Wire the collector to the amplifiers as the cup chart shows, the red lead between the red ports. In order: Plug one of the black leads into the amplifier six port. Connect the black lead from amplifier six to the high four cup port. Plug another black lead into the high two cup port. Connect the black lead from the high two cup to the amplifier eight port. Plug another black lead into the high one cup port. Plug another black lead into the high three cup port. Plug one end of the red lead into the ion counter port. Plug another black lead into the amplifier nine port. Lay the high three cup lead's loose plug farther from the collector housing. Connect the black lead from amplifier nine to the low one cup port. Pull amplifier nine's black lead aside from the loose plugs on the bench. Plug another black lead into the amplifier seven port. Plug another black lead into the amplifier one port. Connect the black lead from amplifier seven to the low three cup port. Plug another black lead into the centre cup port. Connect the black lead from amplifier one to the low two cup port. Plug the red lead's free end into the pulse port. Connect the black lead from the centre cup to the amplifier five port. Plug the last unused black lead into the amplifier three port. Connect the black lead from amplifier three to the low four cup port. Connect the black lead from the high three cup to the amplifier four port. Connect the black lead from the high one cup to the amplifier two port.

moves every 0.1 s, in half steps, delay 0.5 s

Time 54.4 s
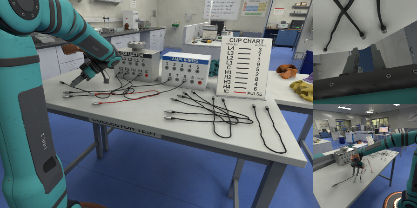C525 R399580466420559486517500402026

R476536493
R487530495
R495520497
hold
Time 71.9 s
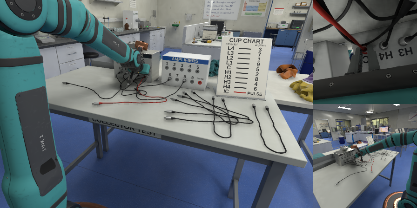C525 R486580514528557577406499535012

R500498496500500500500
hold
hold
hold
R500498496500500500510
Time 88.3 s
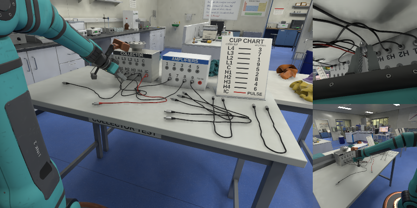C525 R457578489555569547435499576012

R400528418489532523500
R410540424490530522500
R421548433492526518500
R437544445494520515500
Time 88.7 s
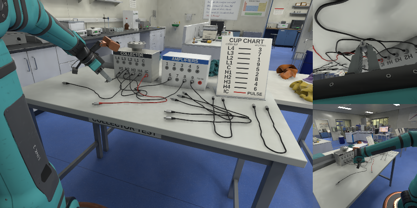C525 R441576474553579530452499588012

R454536459497512510500
R473530475
R489526487
R498522496
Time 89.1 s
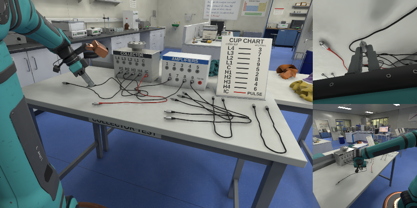C525 R423579460546587515470499595012

R501516498499500502515
hold
hold
R499498497
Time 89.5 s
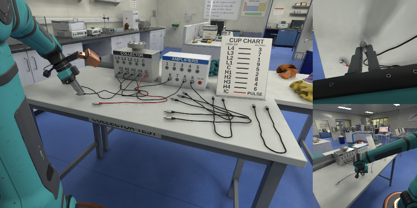C525 R414586452541591509479500598012

hold
hold
R504482498
R512466500502496501500
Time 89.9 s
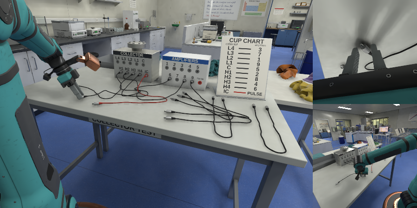C525 R414590452541591508479500598027

R534448501501486503500
R562440501499476506500
R593442504498466508500
R613450506498460508500
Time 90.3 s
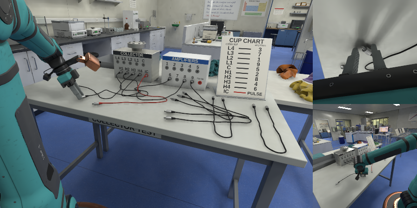C525 R414589452541591508479500598027

R626464507498454508500
R632476508496452507500
R635484507497448505500
R637488508499446502500
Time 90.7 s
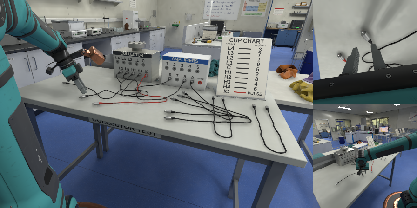C525 R421582452537592512470500595027

R637490508501444498500
R636490510505444496500
R637490511509444493500
R637490511511442493500
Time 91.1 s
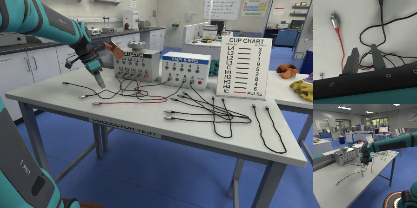C525 R442576454528594518445500584027

R638492514515442490500
R635494515519442491500
R634494516524444491500
R631490514530446492500
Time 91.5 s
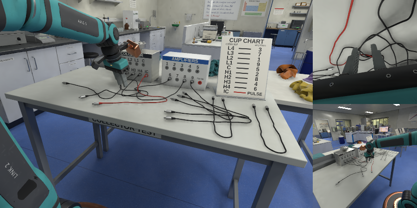C525 R465574456520594526420500561027

R631490514534446494500
R631490514535448495500
R631492514538448499500
R630496516538450502500
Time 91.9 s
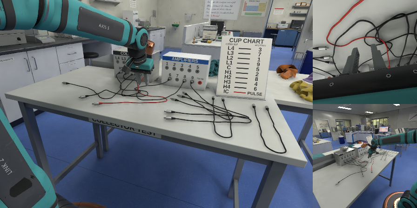C525 R489573458512591540404499529027

R627502517538452506500
R623510516535456507500
R601522518530464508500
R571530517524472507500
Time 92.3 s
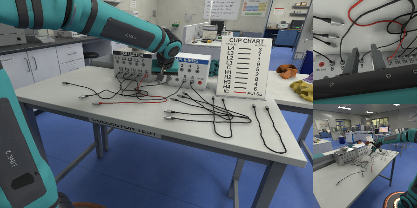C525 R512572461498581559400499497027

R538532515513482505500
R515528511507490504500
R501516505
R499508502500498500500
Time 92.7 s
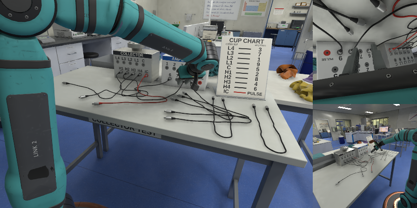C525 R534573463477566572405500469027

hold
hold
hold
hold
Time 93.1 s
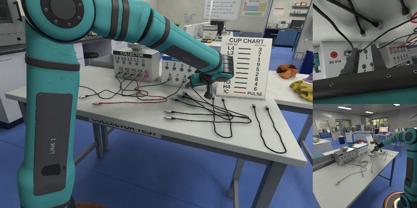C525 R542578466467558574409500459027

hold
R494498499
hold
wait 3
R490510517
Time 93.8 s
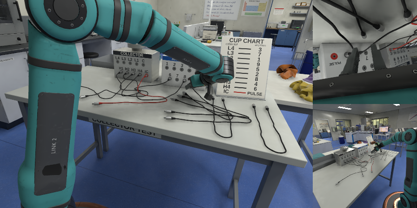C525 R542579466467559574409500459027

R484522535502498501500
R480536542
R482538534
R488536521
R491528511
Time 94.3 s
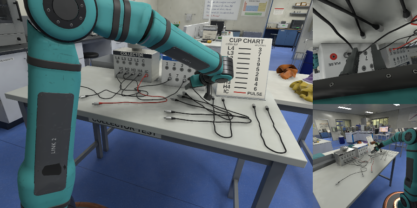C525 R541579466467559574409500459027

R495520504
hold
R498502499
hold
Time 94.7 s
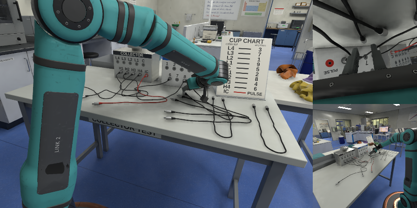C525 R539585472466558574409500458027

R498498499500500500473
hold
hold
hold
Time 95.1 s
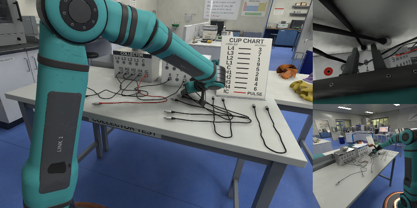C525 R538589474466558574409500458027

hold
hold
R497476498497504498500
R494452499495512497500
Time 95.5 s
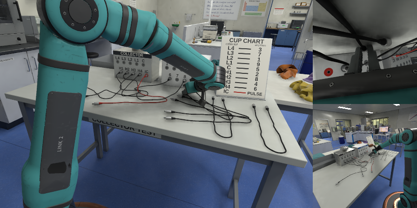C525 R538589474466558574409500458012

R485422498487526495500
R474406496481538493500
R456406500481548493500
R436420506485554494500
R418440521493560496500
R405458535504562498500
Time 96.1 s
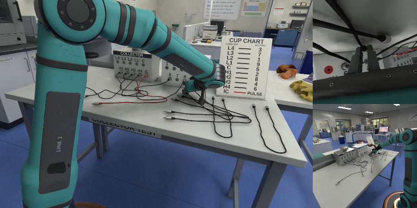C525 R538586474468559574408500460012

R399470550515562497500
R398480556522558494500
R395486561522544494500
R391488563516530496500
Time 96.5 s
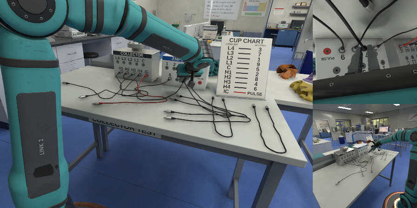C525 R532572474489568572401499485012

R388490564
R386492563
R386492563
R388492564502500501500
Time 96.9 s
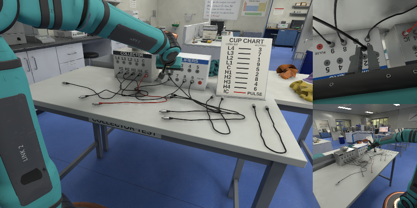C525 R516566482517565574402500522012

R389492567
R394494570
R410498566
R434502557
